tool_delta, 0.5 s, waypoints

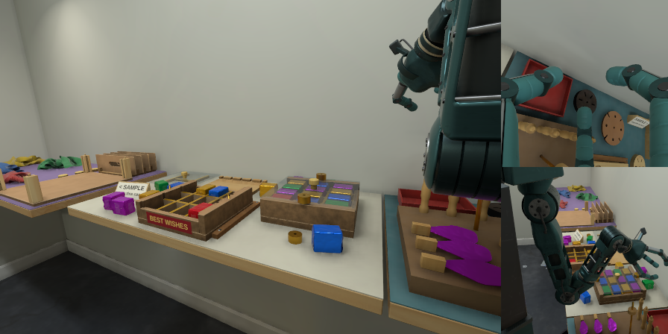R 417 -19 552, 59 55 59, 79 -23 -57, 53, tips 0 -35 153, 30 17 152, -30 17 152. Base. Camera 261, -1 21 98, 100 4 0

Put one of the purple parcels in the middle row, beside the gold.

R555304489532506484503t500499500i502500500m498500500 B500500500
